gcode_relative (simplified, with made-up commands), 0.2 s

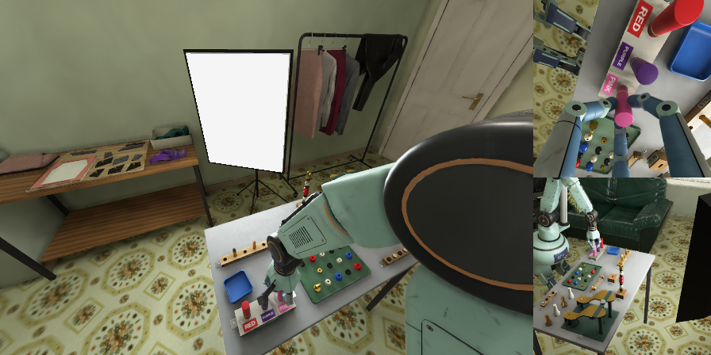R 291 95 89, 0 0 -100, 99 13 0, 15, tips 0 -15 144, 16 8 145, -14 4 144. Base. Camera 62 192 708, 79 -16 -59, -20 -98 0

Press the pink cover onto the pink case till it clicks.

G91 G1 X0.0 Y-0.1 Z0.3 A0.0 B0.0 C0.0 S0.3
